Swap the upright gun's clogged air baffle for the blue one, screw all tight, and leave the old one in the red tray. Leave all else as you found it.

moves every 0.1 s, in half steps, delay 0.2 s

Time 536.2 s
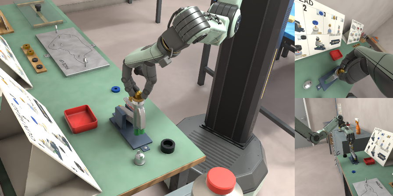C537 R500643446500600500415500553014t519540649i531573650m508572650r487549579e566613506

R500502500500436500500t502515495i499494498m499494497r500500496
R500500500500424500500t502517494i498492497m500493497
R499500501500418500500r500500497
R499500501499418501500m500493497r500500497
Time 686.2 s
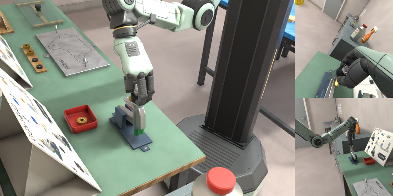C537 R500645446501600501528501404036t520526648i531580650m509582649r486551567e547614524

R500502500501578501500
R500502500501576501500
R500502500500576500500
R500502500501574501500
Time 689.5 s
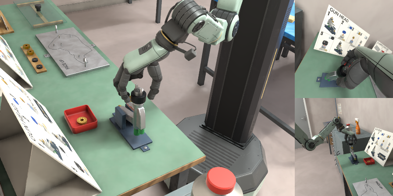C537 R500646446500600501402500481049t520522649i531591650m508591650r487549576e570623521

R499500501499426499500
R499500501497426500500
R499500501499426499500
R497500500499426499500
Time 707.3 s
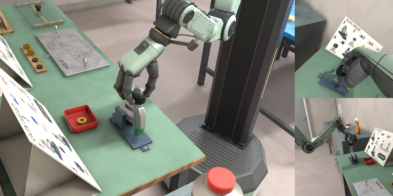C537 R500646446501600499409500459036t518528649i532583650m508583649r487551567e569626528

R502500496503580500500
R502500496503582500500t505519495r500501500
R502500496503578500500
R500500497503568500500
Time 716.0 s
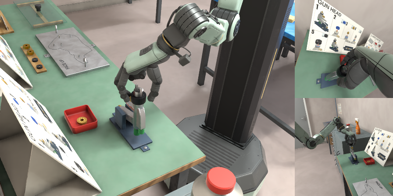C537 R500647446501600500400501500049t519522648i531590649m508590649r487549574e569621517

R499500501499426499500
R499500501499426499500
R499502501499426499500r500500501
R499500501499426499500
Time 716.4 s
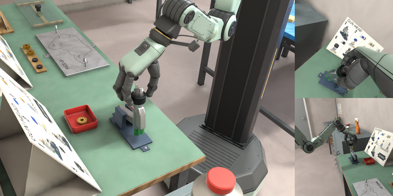C537 R500647446500600501417501445049t519522648i531590650m509590649r487548579e569626528

R499500501499426499500
R499500501499426499500
R497500500497426497500
R497500500499424496500
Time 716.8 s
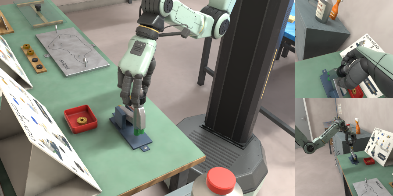C537 R500647446499600501461501408049t519522648i531590650m509590649r487548580e564626531

R499500501500422497500
R497500500500420497500
R499498499500418497500
R499498501501418499500
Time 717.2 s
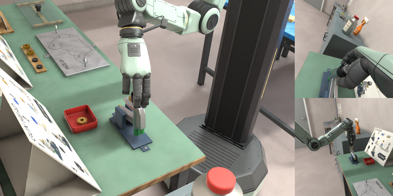C537 R500647446499600500519500402049t519522648i531590650m509590649r487548580e553620528

R499498501501420499500
R500498500500424497500
R501498499500436497500
R500498500500450500500
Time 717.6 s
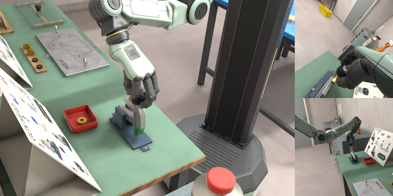C537 R500647446500600500573500431049t519522648i531590650m509590649r487548580e540607519

R500498500500470500500
hold
hold
R500498500501500501500
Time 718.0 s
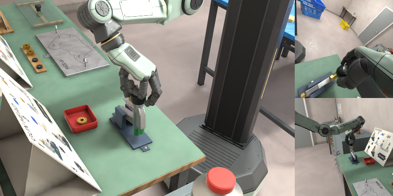C537 R500647446500600499591499458049t519522648i531590650m509590649r487548580e534596511

R500500500
Rt500501500i500499500
Rt500504500i500495500m500496500
Rt500505500
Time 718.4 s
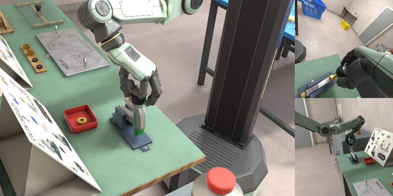C537 R500647446500600500591500458049t519522648i531590650m509590649r487548580e534595511

R500500500500502500500i500495500m500496500
Rt500504500i500495500m500496500
Rt500498500i500498500m500496500
R500500500500502500500i499500500m500496500
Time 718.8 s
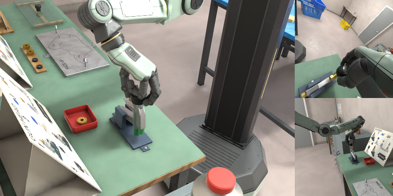C537 R500647446500600500590500457040t519526649i531585650m509586649r487548580e534595511

R500500500500516500500t501510499i499494499m499497499r500500499
R499500501500534500500t502523495i498488497m499492497r500500497
R500500503500552500500t503532491i498484496m499487495r500500496
R501500501500566500500t504532490i498483495m500486495r500500496
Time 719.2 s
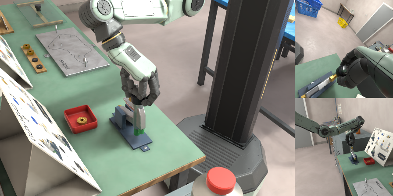C537 R500647446500600500586500449037t519527649i531583650m508583649r487548579e535597512

R501500501500574500500i498483495r500500496
R500500500500580500500t505530491r500500497
R501500501499582501500r500501497
R501500501499582501500r500501497
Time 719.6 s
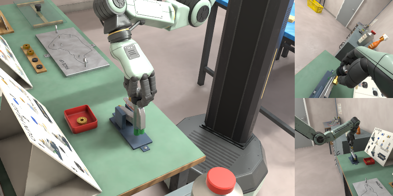C537 R500647446500600501549501413035t518529648i531583650m508582649r487548574e542610521

R503500500500580500500
R503498500500578500500r500501497
R503500500500576503500
R501500499500574503500
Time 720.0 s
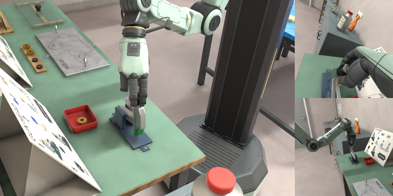C537 R500647446501600500489500401035t518529648i531582650m508582649r487549570e555621529

R501498499501574501500t506530491r500502499
R501498499501574501500
R501498499501572501500
R501498499501572501500
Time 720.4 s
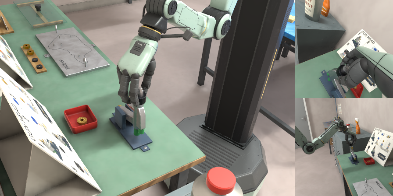C537 R500647446501600500436500423035t518529648i531582650m508582649r487551568e565626531

R501498499501562501500
R501498499501548501500
R501498499501542501500
R501498499503540500500
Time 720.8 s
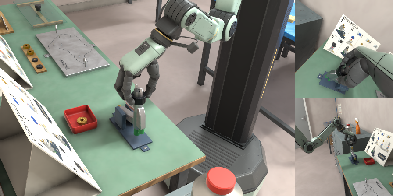C537 R500647446500600499407500463035t518529648i531582650m508582649r487552568e570626527

R501498499503540500500
R501498499501540501500
R501498499500538500500
R501498499501538499500
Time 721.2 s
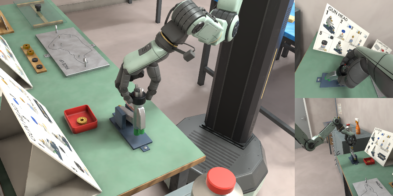C537 R500647446500600499400500494035t518529648i531582650m508582649r487552568e570624522

R501498499503540500500t508530491i497483495
R501498499503540500500
R500498500500534500500
R500498500500522500500t511530490
